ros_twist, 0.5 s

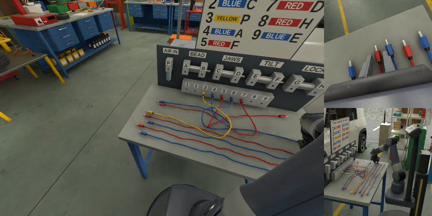R 393 -381 17, -4 -57 -82, -100 7 1, 27. Base. Camera 17 176 531, 66 20 -73, 29 -96 0

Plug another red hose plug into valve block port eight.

twist: {linear: {x: 0.001, y: 0.000, z: -0.001}, angular: {x: 0.00, y: 0.00, z: 0.00}}
gripper: {position: 0.000}
cmd_vel: {linear: {x: 0.000, y: 0.000}, angular: {z: 0.000}}
